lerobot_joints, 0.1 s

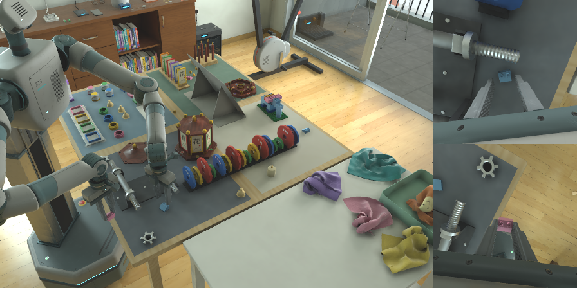R joints 75 63 -94 126 -106 80 93, 461 -320 908, 0 0 -100, -47 -88 0, 31. L joints 75 -7 -98 61 80 -77 -45, 621 -148 843, 0 0 -100, 90 -43 0, 48. Torso joints 781. Base. Camera 1057 -1140 2024, -16 75 -64, 98 20 0
{"right_j1.pos": 75.0, "right_j2.pos": 62.5, "right_j3.pos": -94.1, "right_j4.pos": 125.9, "right_j5.pos": -106.1, "right_j6.pos": 80.0, "right_j7.pos": 93.2, "right_grip.pos": 24, "left_j1.pos": 75.0, "left_j2.pos": -7.4, "left_j3.pos": -98.2, "left_j4.pos": 60.7, "left_j5.pos": 79.5, "left_j6.pos": -77.1, "left_j7.pos": -45.3, "left_grip.pos": 37, "t1.pos": 781.2, "forward.pos": 0.0, "left.pos": 0.0, "turn_left.pos": 0.0}

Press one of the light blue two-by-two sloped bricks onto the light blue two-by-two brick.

{"right_j1.pos": 75.0, "right_j2.pos": 62.5, "right_j3.pos": -94.0, "right_j4.pos": 125.9, "right_j5.pos": -106.1, "right_j6.pos": 80.0, "right_j7.pos": 93.2, "right_grip.pos": 0, "left_j1.pos": 73.3, "left_j2.pos": -8.1, "left_j3.pos": -98.8, "left_j4.pos": 58.6, "left_j5.pos": 78.7, "left_j6.pos": -75.8, "left_j7.pos": -46.3, "left_grip.pos": 37, "t1.pos": 781.1, "forward.pos": -0.2, "left.pos": 0.1, "turn_left.pos": 0.0}
